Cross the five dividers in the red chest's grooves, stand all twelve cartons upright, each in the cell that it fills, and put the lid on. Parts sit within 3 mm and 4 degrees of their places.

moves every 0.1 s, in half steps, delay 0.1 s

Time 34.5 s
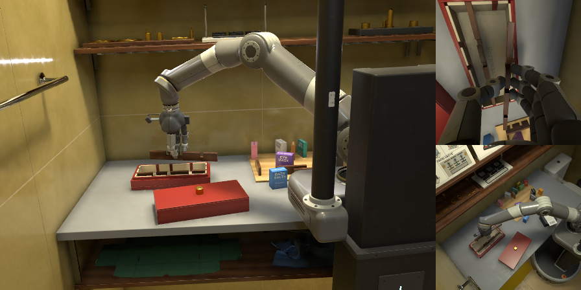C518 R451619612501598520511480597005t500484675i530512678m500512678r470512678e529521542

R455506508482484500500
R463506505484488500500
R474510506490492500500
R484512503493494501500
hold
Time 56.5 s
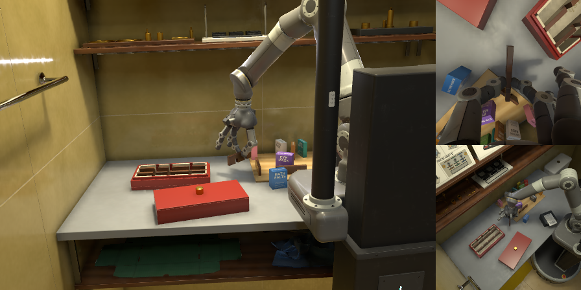C518 R513619604495600505428493569004t500485675i530599675m500513677r470595676e573493539

R393504502500470500500i500497501
R392504503500470503500
R392504503500468503500
R393504502501470502500
R394504503501470502500
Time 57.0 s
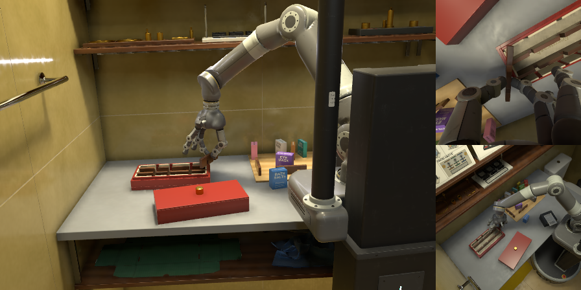C518 R484620605494600503411493546004t500485675i530595676m500513677r470594676e559504549

R392504503501470502500
R393504505501470502500
R393504502501470502500
R398504501501472502500
R404504503501474502500
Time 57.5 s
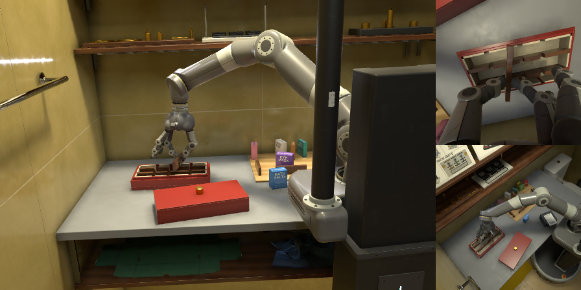C518 R454621606493600501402493519004t500485675i530595676m500513677r470594676e541521555

R416502504500476503500
R429502504500480503500
R441502504501484502500
R457504501501488502500
R476506502501494502500
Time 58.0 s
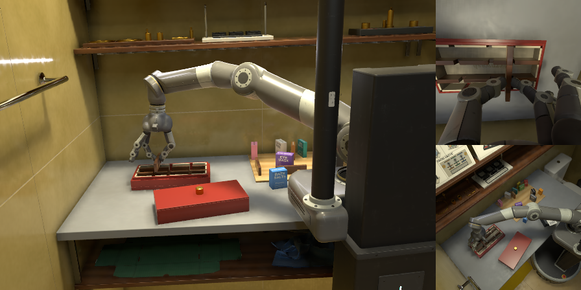C518 R434622607493600499400493499004t500485675i530595676m500513677r470594676e523545555

R491502502501498502500
hold
hold
hold
R500502500507500499500
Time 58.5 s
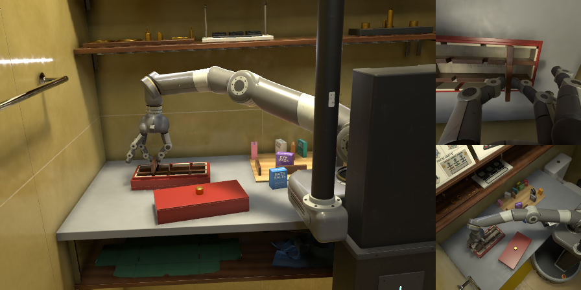C518 R432623607493600500400492497004t500485675i530595676m500513677r470594676e520550554

R500508500514502499500
R502512499
R500514500503500500500
R500512500
R501506494
